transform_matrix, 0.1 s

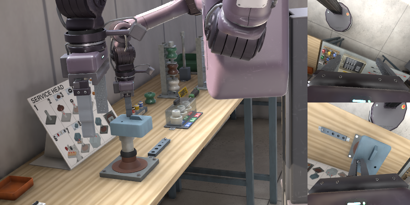R 415 -414 1028, 0 0 -100, -14 99 0, 9. L 330 439 1307, 0 0 -100, 0 100 0, 110. Base. Camera 132 1265 1590, 11 -95 -30, -99 -9 -8
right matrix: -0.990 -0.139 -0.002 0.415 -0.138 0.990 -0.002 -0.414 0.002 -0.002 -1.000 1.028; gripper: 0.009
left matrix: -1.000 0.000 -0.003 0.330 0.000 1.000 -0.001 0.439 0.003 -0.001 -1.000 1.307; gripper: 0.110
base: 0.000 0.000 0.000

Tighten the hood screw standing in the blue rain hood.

right matrix: -0.930 0.367 -0.004 0.415 0.367 0.930 -0.001 -0.414 0.003 -0.002 -1.000 1.028; gripper: 0.000
